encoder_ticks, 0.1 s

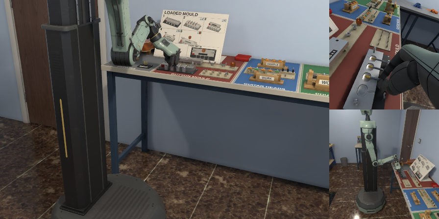R joints -98 7 103 -39 -101 105, 147 488 37, 1 34 -94, 98 -18 -6, 0, tips 19 46 149, 22 68 150, 8 54 75, -13 51 68. Torso joints 682. Base. Camera 758 -1225 555, -33 86 -40, 93 36 2
932,2124,3216,1608,899,3242,0,19,46,149,22,68,150,8,54,75,-13,51,68,682,0,0,2048

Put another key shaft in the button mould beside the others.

934,2123,3209,1610,907,3246,0,21,58,145,24,54,146,8,54,75,-13,50,68,682,0,0,2048
